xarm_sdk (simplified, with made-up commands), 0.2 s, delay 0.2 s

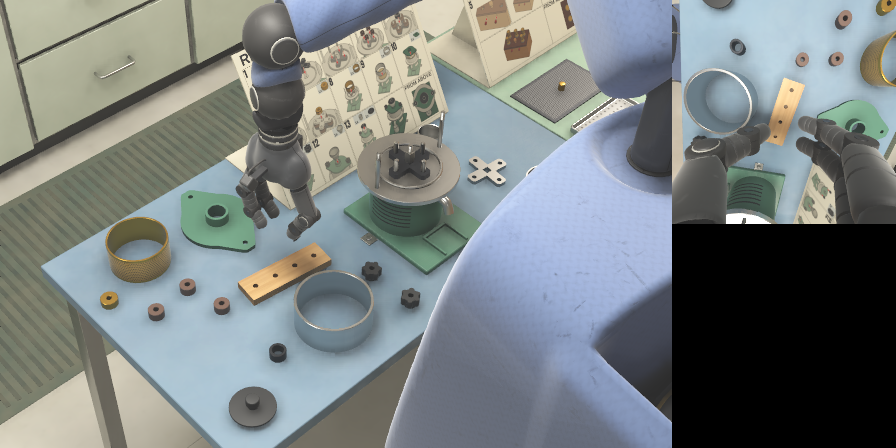R 714 -52 142, 1 0 -100, 96 28 1, 34, tips 0 -29 177, 15 28 178, -15 28 178. Base. Camera -312 582 1360, 57 -41 -71, -58 -82 1
arm.set_servo_cartesian([714.3, -52.5, 142.5, 179.3, -0.1, 106.2])
arm.set_gripper_position(191)
arm.move_thumb(0.0, -29.2, 176.8)
arm.move_index(15.2, 27.6, 178.4)
arm.move_middle(-15.2, 27.5, 178.0)
base.move(0.0, 0.0, 0.0)

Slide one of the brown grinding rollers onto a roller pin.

arm.set_servo_cartesian([712.1, 40.2, 82.0, 179.8, -0.2, 108.9])
arm.move_thumb(0.0, -29.3, 176.8)
arm.move_index(15.2, 27.7, 178.4)
arm.move_middle(-15.2, 26.9, 178.0)
